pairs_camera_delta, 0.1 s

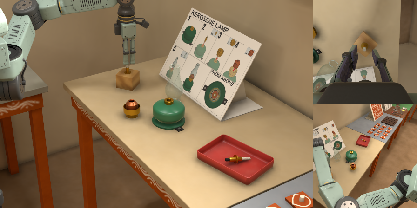R -111 -181 2000, -1 87 49, -30 -47 83, 40. Camera 959, 1 -87 -50

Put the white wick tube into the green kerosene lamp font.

position x=+0 y=+6 z=+2
